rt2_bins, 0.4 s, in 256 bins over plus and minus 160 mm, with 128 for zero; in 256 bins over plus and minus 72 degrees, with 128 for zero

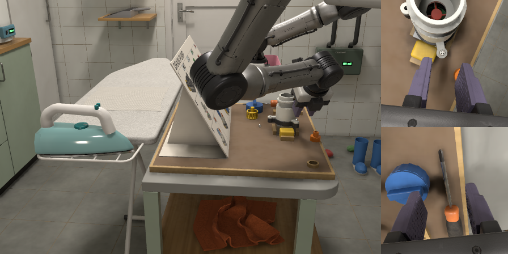R 583 -243 82, 0 0 -100, 70 -72 0, 50. L 279 -108 119, 50 -29 -82, -51 -86 0, 32. Base. Camera -378 854 523, 72 -59 -38, -64 -77 -1

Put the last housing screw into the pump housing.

0 128 128 128 128 128 128 119 130 129 131 128 129 128 169 128 128 128
